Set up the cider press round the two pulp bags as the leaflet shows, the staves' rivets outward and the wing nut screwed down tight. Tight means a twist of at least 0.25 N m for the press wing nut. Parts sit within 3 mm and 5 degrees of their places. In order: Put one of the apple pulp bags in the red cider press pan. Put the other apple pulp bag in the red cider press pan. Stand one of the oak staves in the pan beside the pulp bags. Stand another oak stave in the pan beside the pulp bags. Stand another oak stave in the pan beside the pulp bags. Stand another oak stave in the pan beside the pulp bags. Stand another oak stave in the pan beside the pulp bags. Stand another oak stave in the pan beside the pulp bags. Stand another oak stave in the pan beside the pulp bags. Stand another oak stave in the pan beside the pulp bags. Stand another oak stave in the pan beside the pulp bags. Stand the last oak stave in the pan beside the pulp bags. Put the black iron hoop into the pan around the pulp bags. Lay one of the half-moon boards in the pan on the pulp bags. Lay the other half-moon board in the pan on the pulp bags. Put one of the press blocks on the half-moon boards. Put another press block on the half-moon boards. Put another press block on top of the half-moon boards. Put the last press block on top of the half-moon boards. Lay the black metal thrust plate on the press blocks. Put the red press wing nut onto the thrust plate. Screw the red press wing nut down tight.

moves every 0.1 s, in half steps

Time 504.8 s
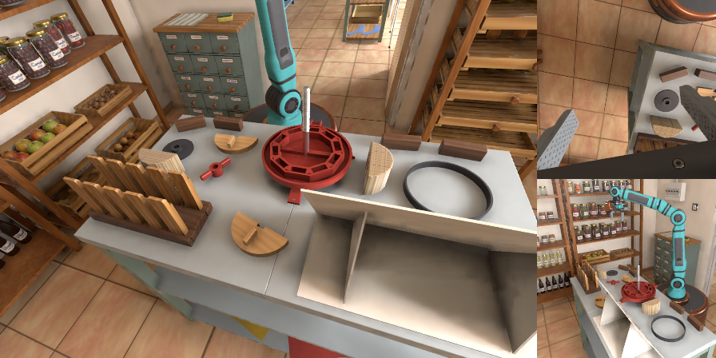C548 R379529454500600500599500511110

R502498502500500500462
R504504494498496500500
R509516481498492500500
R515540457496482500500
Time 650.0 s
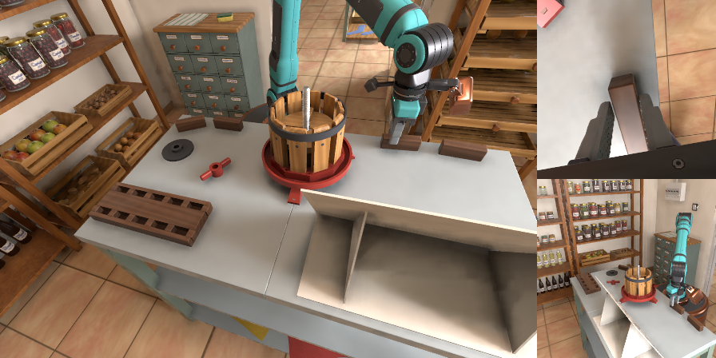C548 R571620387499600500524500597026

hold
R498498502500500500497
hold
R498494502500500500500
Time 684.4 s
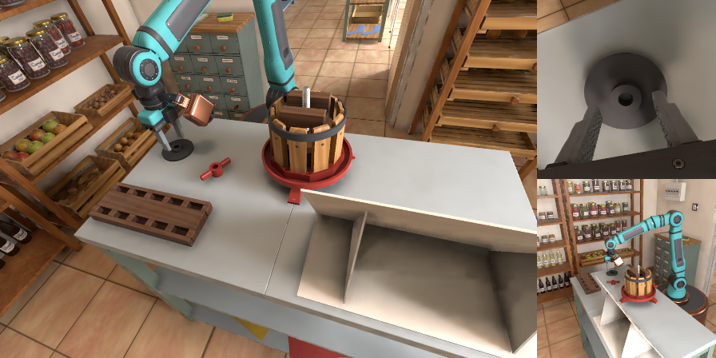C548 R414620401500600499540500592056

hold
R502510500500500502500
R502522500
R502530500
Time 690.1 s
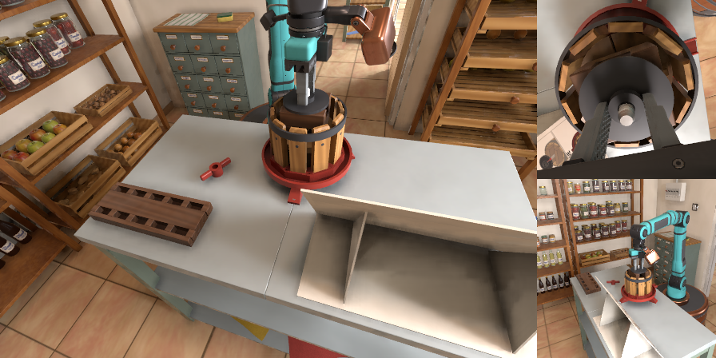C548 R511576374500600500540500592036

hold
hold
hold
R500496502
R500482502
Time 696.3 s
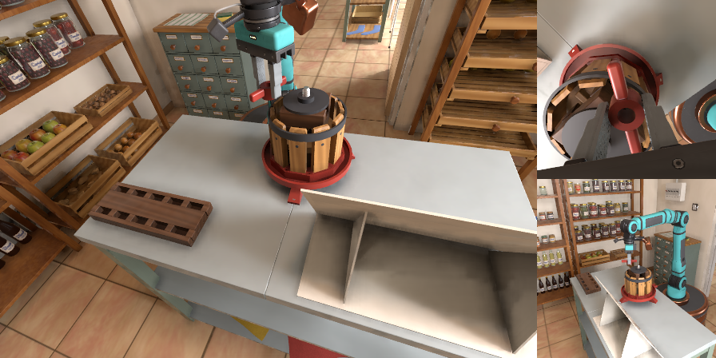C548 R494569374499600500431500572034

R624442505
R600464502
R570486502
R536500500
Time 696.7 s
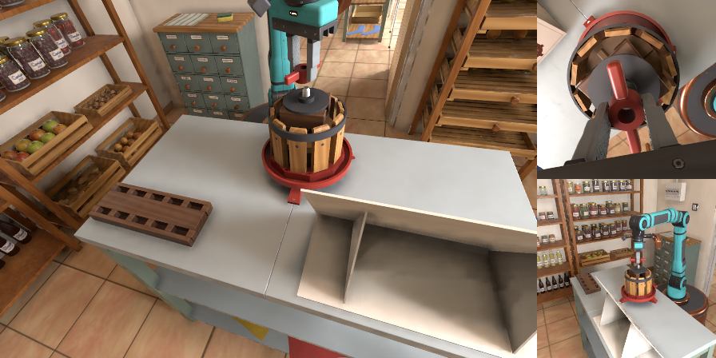C548 R510564374500600500431500572034

R514502501
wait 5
R498498502
hold
hold
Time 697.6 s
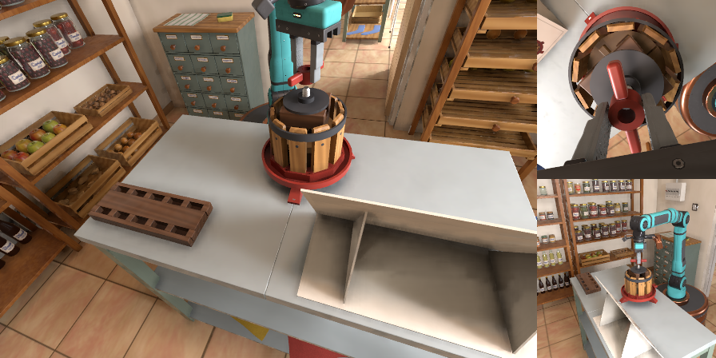C548 R511564374500600500431500572034

hold
R500508502
R500520502
R500528502
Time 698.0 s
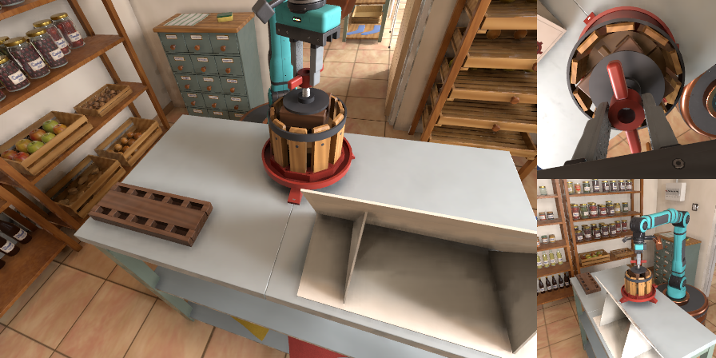C548 R511566374500600500431500572034

R498526502
hold
hold
R498500502
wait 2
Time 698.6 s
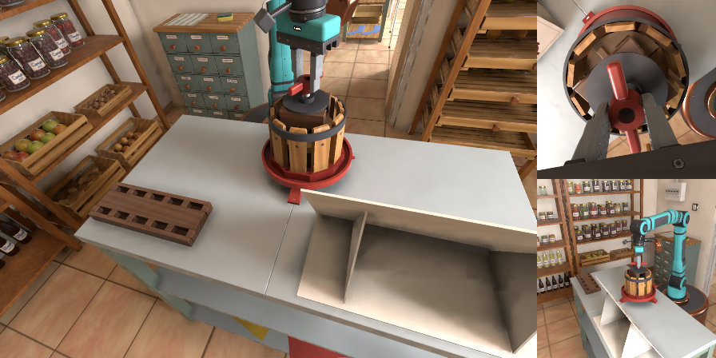C548 R511569374500600500431500572034

R498500502500548500500
R498500502500594502500
R498500502500632502500
R498500502500642502500
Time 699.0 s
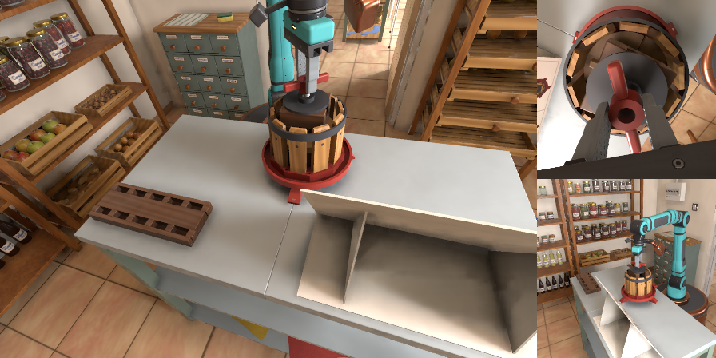C548 R511569374500600500475500597034

R498500504500644500500
R498500504500644500500
R498500504500644500500
R498502504500636500540
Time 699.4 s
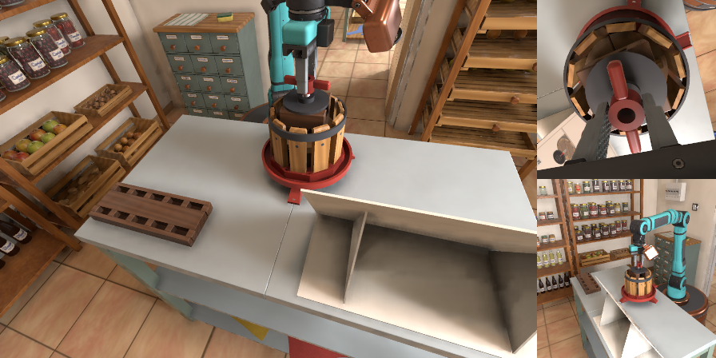C548 R511569374500600500556500583034

R498502504500598500540
R498500504500552500540
R500498502500516502540
R500498502500502502527
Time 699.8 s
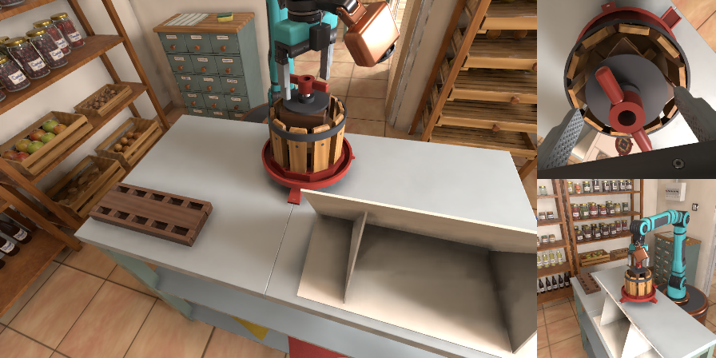C548 R511570374499600500580500561104

hold
R498498498
R493498484
R488498467498500498500
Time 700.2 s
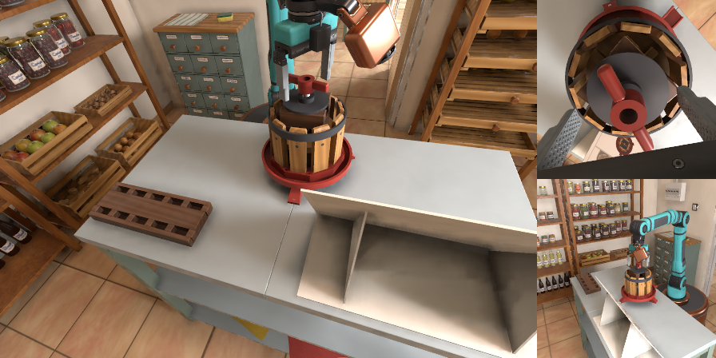C548 R511570373499600500579501561104

R495498442498496498500
R499496424500494498500
R483498413500490500500
R455500413500488500500
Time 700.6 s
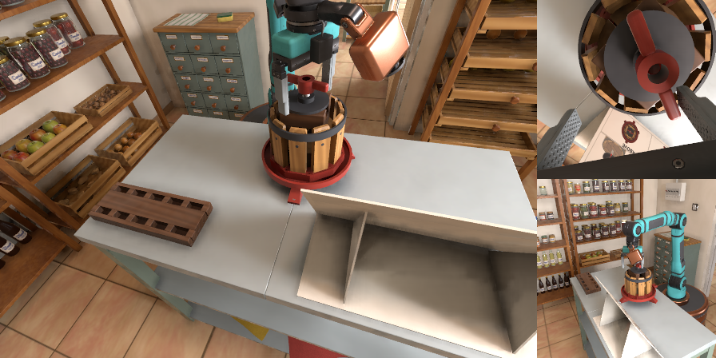C548 R509570360500600500577500564104

R420500441500488500500
R403498478498488500500
R407498526498488500500
R426496565498486500500
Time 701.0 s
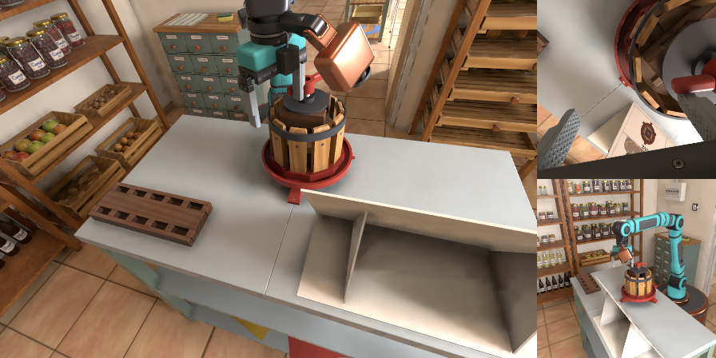C548 R494570357500600500572500569104

R467498592500486500500
R508496600500486500500
R555498585500488502500
R588498557500488502500
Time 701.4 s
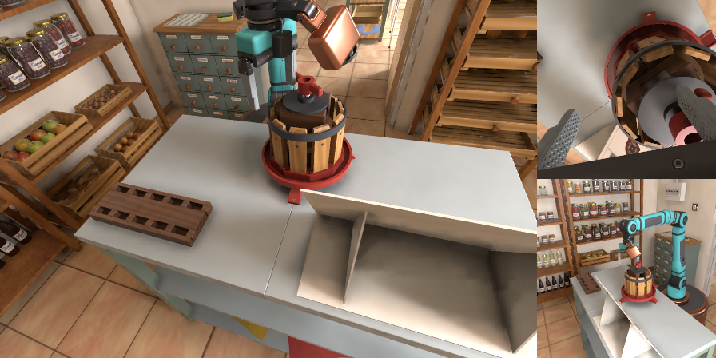C548 R496570372500600499567501574104

R605500512502488500500
R604500470502486500500
R580500429502486498500
R546498403500488500500
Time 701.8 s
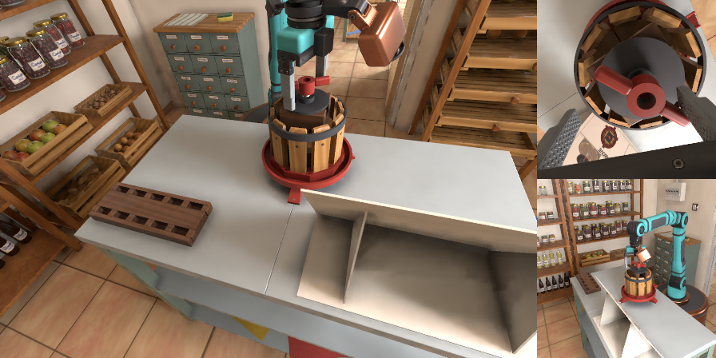C548 R510570368499600500561500579104

R496498400500488498500
R455498411500488500500
R419498445498488498500
R403498484498488500500
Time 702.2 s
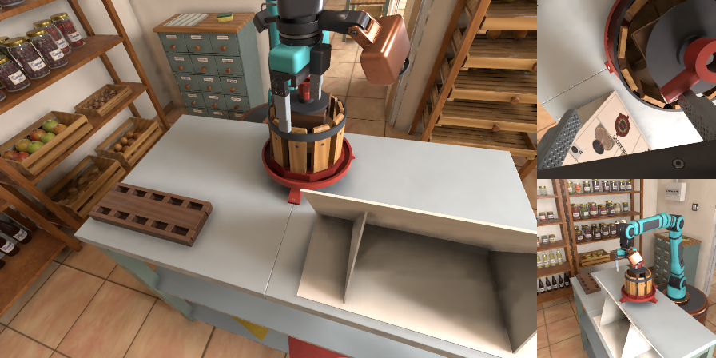C548 R507570353500600501555500583104

R410498531498488500500
R430498570500488500500
R474498594500488500500
R514498601500486500500
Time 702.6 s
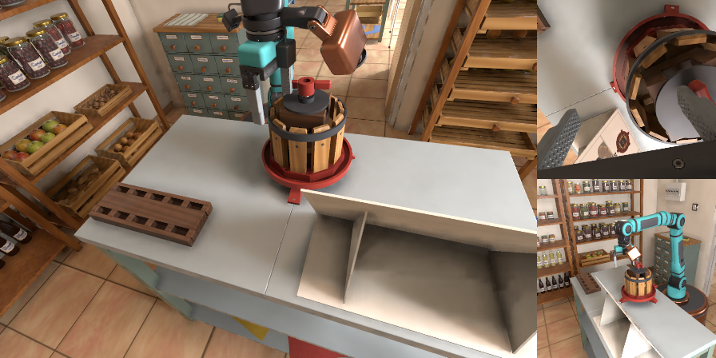C548 R494571363501600500549500587104

R555498585500486502500
R578498558500488502500
R580498523500490500500
R566498498
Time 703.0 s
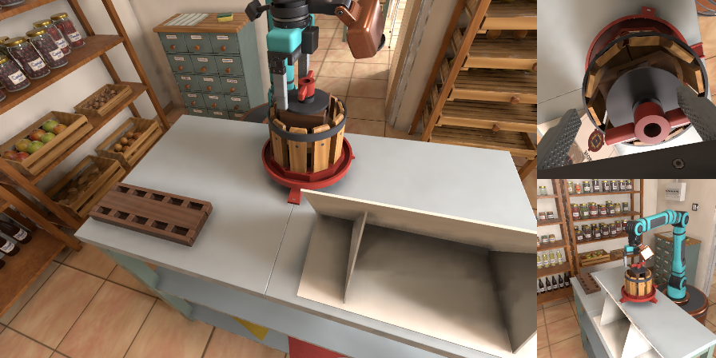C548 R506571372500600499542501591104

R539498490
hold
R506498500500500500500
R500496502
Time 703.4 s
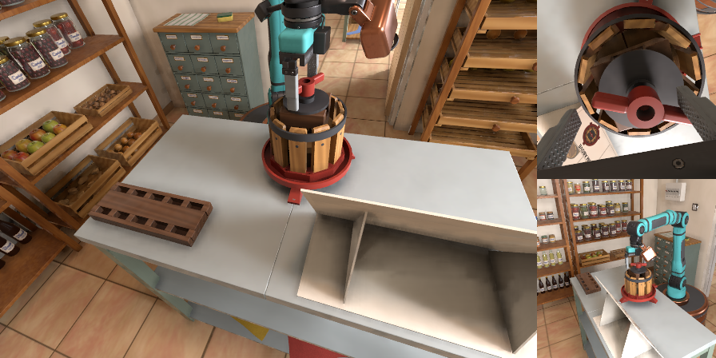C548 R509571370500600500542500591104

hold
R504498498
R525498484500496500500
R546498465500492500500
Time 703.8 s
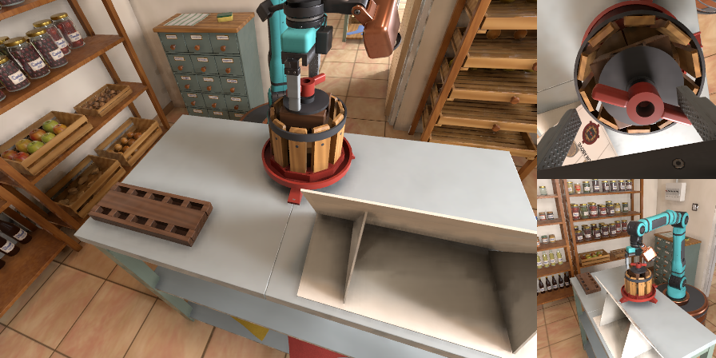C548 R511570369500600500541500591104

R546500435500488500500
R529500412500488500500
R488500407500486500500
R453500417500486500500
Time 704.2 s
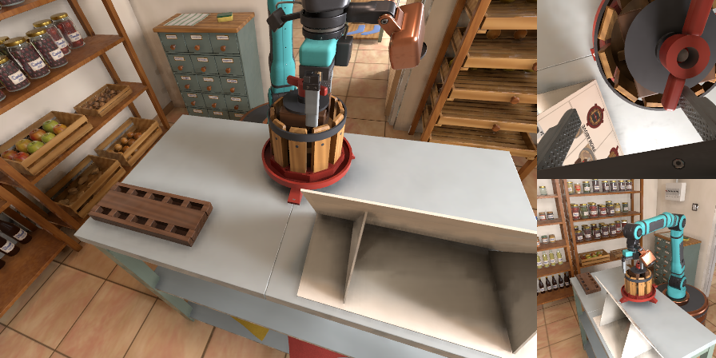C548 R515571355500600500533500594104

R421498451500486498500
R405498486498486498500
R412498531498486500500
R432496568498486502500
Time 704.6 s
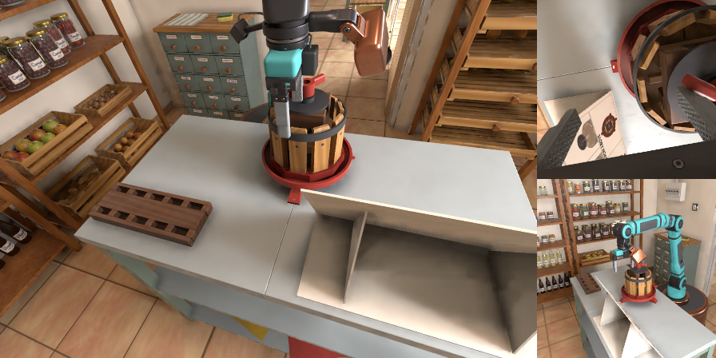C548 R501571353501600500526500597104

R471498592500486502500
R510496602500486500500
R553498587500486500500
R584498563500486500500
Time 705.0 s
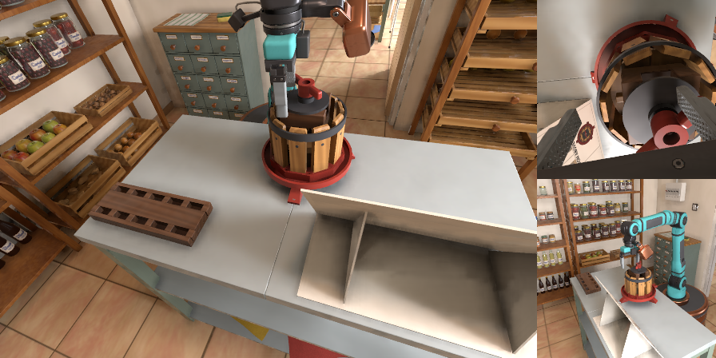C548 R501571367500600499519500598104

R603498522500486500500
R605500484502486500500
R585498443502486500500
R557500416502486500500
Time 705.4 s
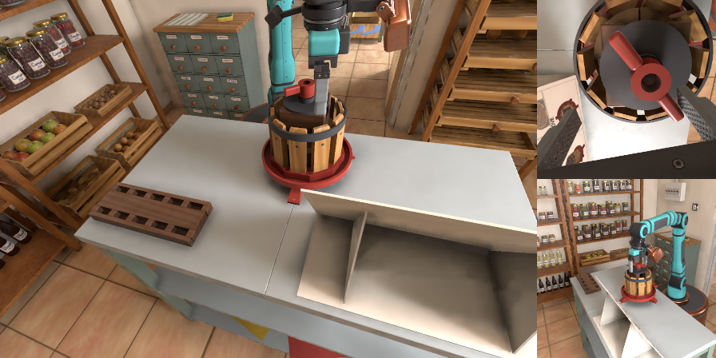C548 R518571365499600500509500600104

R514500403500486498500
R475500409500486498500
R438498434498486498500
R414498465498486500500
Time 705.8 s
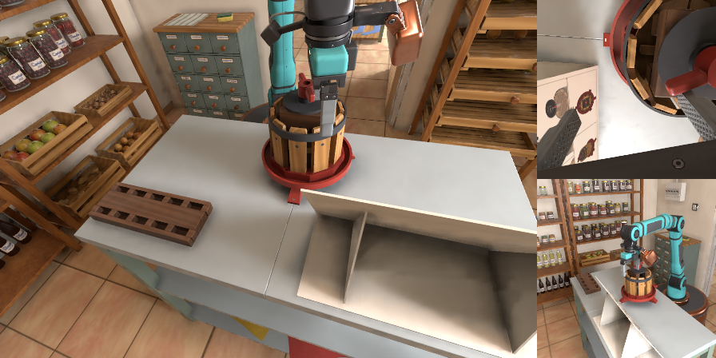C548 R515572350500600500501500600104

R408498509498486500500
R417498547498486500500
R449498583500486500500
R484496599500486502500
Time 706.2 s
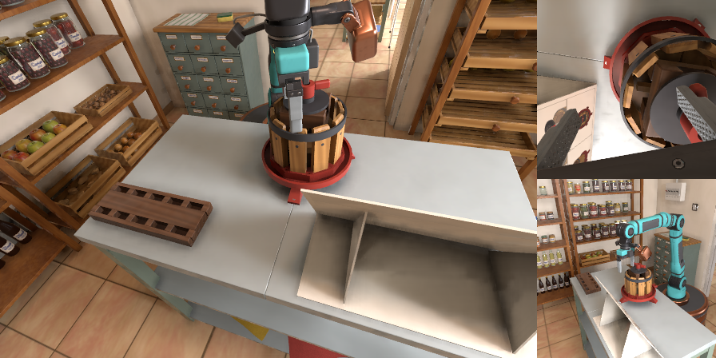C548 R502572358501600500493500600104

R524496597500486502500
R553496579500488502500
R563498548500490500500
R558498525502492500460
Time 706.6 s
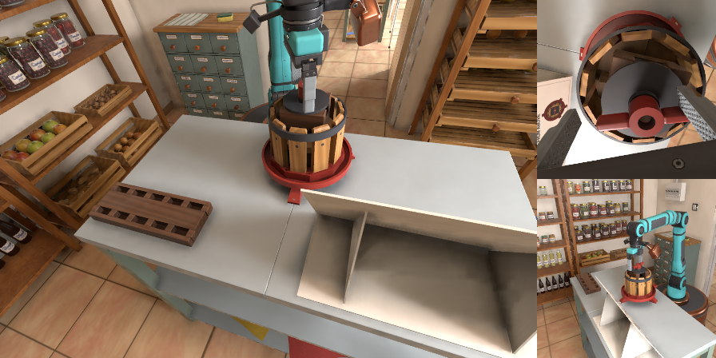C548 R509571369500600499486501599104

R529500522502494500460
R504498530500498500470
R490498529
R491496521500508498500
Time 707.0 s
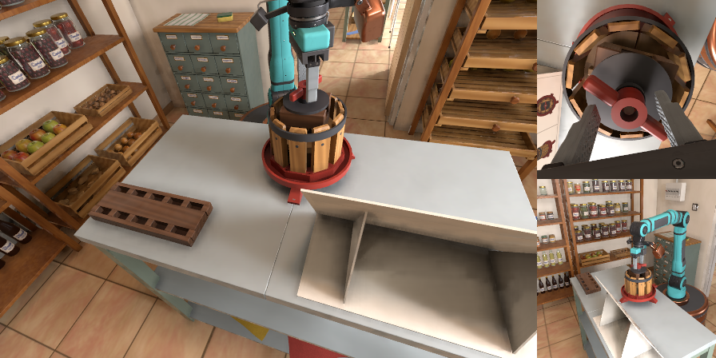C548 R511572374500600499484501599060

R496498508500542498500
R500498500500582500500
R500498502500610500500
R500496502500614500500
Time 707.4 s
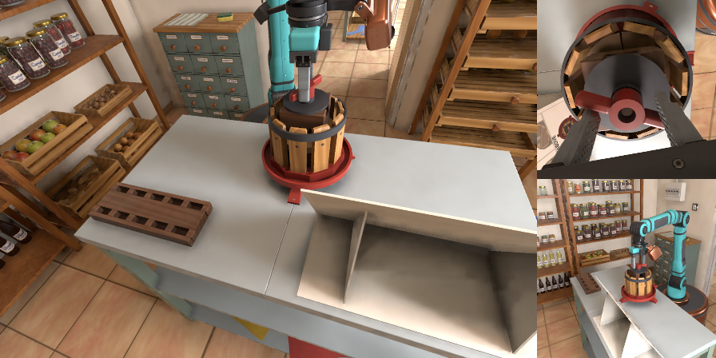C548 R511572374500600500529500596060

R500498502500600500500
R500498502500582500500
R500498502500562500500
R500498502500546500500
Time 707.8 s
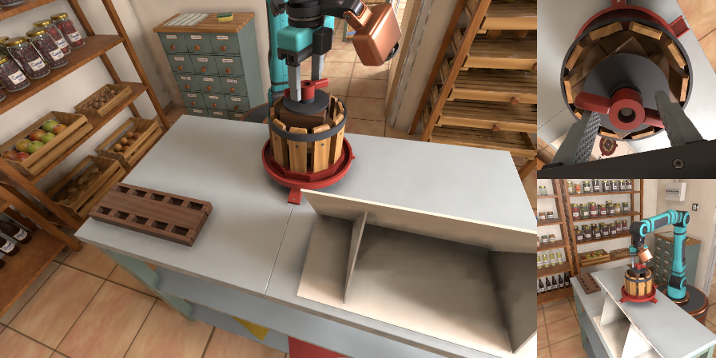C548 R511572374500600500569500572060

R500498502500528500500
hold
hold
hold
R500492502500494500500
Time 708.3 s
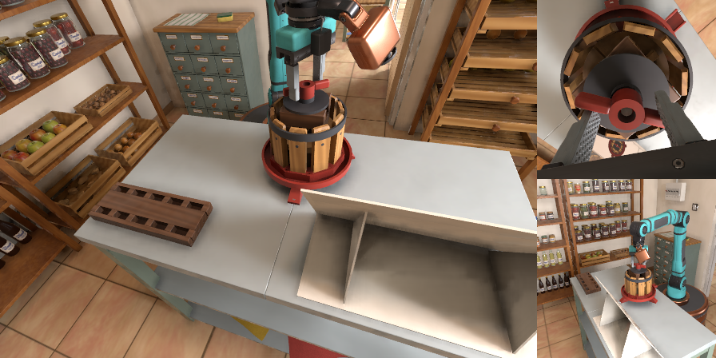C548 R511572374500600500575500567060

R500484502500486500500
R500458502500482500500
R500434504498484500500
R498412508498490500500
